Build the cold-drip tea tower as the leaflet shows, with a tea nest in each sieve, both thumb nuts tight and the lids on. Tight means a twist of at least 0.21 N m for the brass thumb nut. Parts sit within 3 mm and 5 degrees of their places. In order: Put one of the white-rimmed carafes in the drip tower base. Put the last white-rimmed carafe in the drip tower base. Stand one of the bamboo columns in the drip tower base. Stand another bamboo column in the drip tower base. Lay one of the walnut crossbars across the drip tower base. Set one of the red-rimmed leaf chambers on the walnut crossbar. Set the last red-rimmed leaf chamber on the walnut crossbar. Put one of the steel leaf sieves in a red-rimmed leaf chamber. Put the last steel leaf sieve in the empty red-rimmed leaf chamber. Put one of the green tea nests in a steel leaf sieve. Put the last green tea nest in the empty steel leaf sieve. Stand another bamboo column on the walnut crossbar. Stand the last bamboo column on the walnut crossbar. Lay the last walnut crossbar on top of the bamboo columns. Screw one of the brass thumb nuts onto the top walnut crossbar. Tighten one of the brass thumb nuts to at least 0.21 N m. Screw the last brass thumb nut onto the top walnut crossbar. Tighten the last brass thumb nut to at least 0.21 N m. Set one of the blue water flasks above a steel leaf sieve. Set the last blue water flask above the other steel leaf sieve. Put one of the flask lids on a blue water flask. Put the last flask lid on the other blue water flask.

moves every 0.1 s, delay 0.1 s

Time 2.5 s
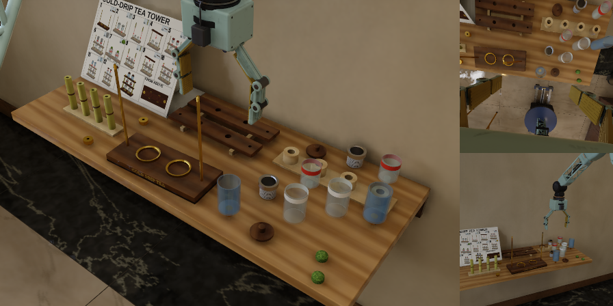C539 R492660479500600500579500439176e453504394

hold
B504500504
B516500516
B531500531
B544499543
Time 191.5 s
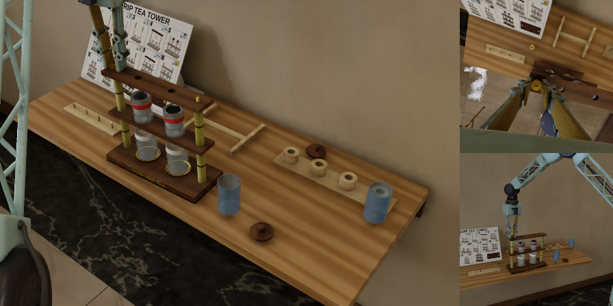C539 R424666542501600501584499446029e425514445

R499500499500540500500
R498500499500540500500
R498500499500540501500
R498500499500541501500
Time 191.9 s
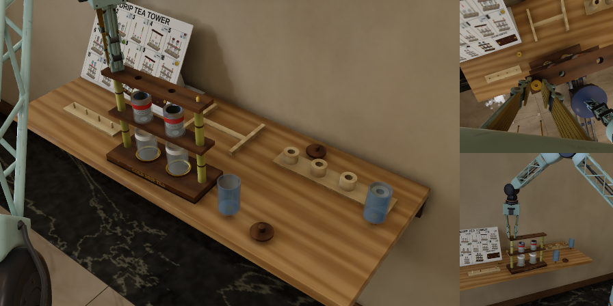C539 R424666542501600500538500407029e425514445

R499500499500541501500
R498500499501540500500
R498500499501540500500
R498500500501540501500
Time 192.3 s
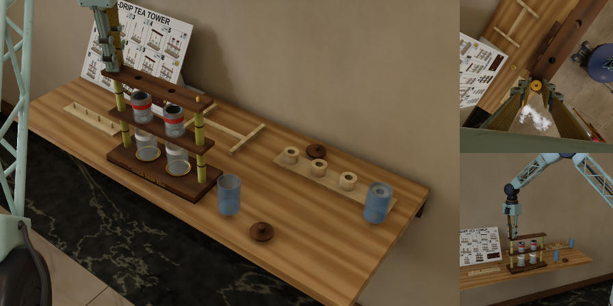C539 R424666542501600500477500403029e425514445

R499500500500540501500
R498499500500540501500
R498499500500540500500
R498499500501541500500
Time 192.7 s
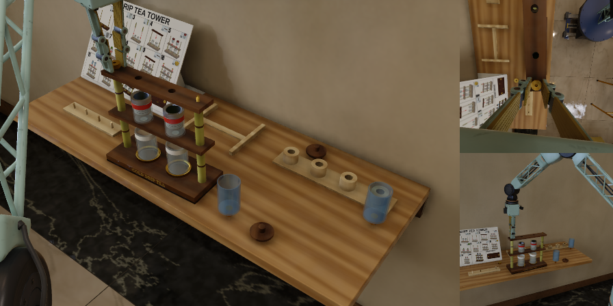C539 R424666542501600500421500439029e425514445

R499499500501534500514
R499499500500518500510
R499499500500505500500
hold
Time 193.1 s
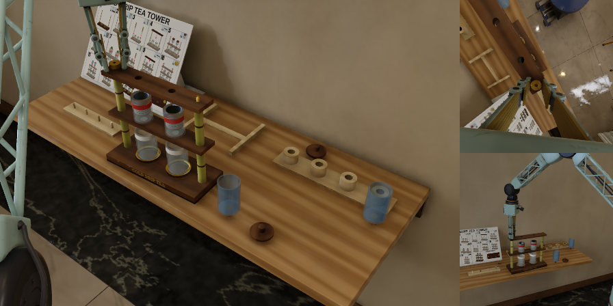C539 R424665542501600500403501475039e425514445

hold
hold
R500500500500483500500
R500500500500466500500
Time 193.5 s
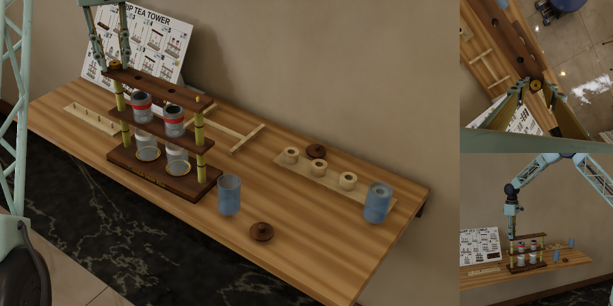C539 R424665542501600500403501475039e425514445

R500500500500459500500
R500500500500459500500
R500500500500459500500
R500500501500460500500
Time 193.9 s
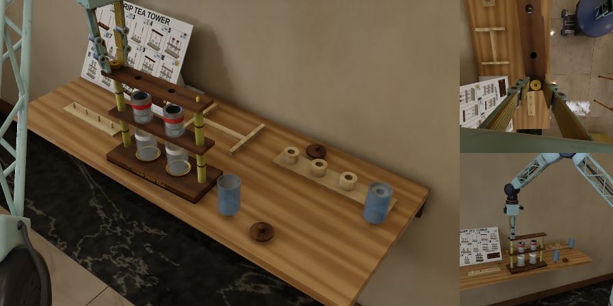C539 R424665542501600500432501427039e425513445

R500500501499460500500
R500500500499460500500
R500501500500460500500
R500500499500460500500
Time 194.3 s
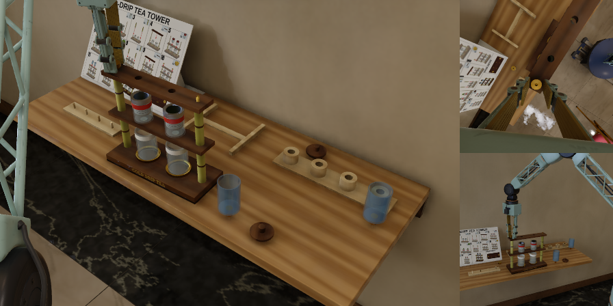C539 R424666542501600500486500401039e425514445

R500500500500459500500
R500500500500459500500
R500500500500460500500
R500500500499460500500
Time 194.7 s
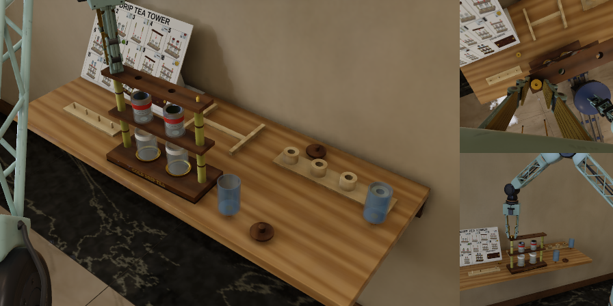C539 R424666542500600500553500415039e425513445

R500500500499460500500
R500500500500460500500
R500500500500460500500
R500500500500460500500
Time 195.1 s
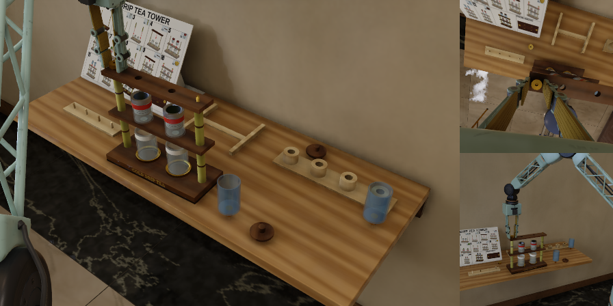C539 R424666542500600500589500454039e425514445

R500500500500459500500
R500499500500459500500
R500500500500460500500
R500501500500460500500
